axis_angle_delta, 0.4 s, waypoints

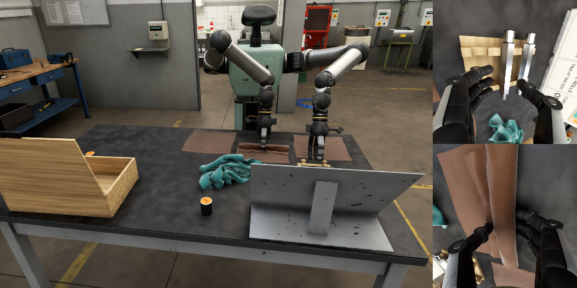R 454 33 25, 30 -3 -95, -95 12 -30, 40, tips 0 -30 145, 23 27 146, 0 28 146, -23 27 146. L 665 234 79, 44 -5 -89, 89 -9 45, 42, tips 0 31 145, 23 -29 147, 0 -29 147, -23 -29 146. Base. Camera 1679 -106 666, -88 -7 -46, -6 100 -3

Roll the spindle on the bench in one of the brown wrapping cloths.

right position: 0.0 0.0 0.0; rotation: 0.44 -0.80 0.42 0.1; gripper: 2.7; thumb: 0.0 0.7 0.0; index: 0.0 -0.8 0.0; middle: 0.0 -0.8 0.0; ring: 0.0 -0.6 0.0
left position: 0.1 0.0 0.0; gripper: 4.2; thumb: 0.0 0.0 0.0; index: 0.0 0.0 0.0; middle: 0.0 0.0 0.0; ring: 0.0 0.0 0.0
base: 0.0 0.0 0.0
